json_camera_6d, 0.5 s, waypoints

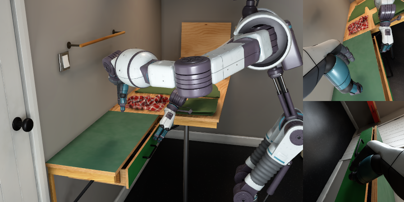R 42 206 1849, -43 81 40, -29 30 -91, 4, tips 21 46 154, 30 70 154, 6 71 154. L -134 15 1560, 1 95 31, 7 31 -95, 80, tips 21 -8 153, 30 -108 154, 5 -108 155. Base. Camera 1491, -2 -95 -31
{"right": {"position": [0.042, 0.206, 1.849], "rotation": [0.857, 0.505, -0.102, -0.285, 0.300, -0.910], "gripper": 0.004, "thumb": [0.021, 0.046, 0.154], "index": [0.030, 0.070, 0.154], "middle": [0.006, 0.071, 0.154]}, "left": {"position": [-0.134, 0.015, 1.560], "rotation": [0.998, -0.031, 0.058, 0.065, 0.305, -0.950], "gripper": 0.080, "thumb": [0.021, -0.008, 0.153], "index": [0.030, -0.108, 0.154], "middle": [0.005, -0.108, 0.155]}, "base": [0.000, 0.000, 0.000]}

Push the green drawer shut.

{"right": {"position": [0.030, 0.205, 1.852], "rotation": [0.855, 0.511, -0.087, -0.277, 0.309, -0.910], "gripper": 0.006, "thumb": [0.021, 0.046, 0.153], "index": [0.030, 0.071, 0.155], "middle": [0.006, 0.074, 0.156]}, "left": {"position": [-0.135, 0.015, 1.559], "rotation": [0.998, -0.032, 0.058, 0.065, 0.305, -0.950], "gripper": 0.080, "thumb": [0.021, -0.008, 0.153], "index": [0.030, -0.108, 0.154], "middle": [0.005, -0.108, 0.155]}, "base": [0.000, 0.000, 0.000]}
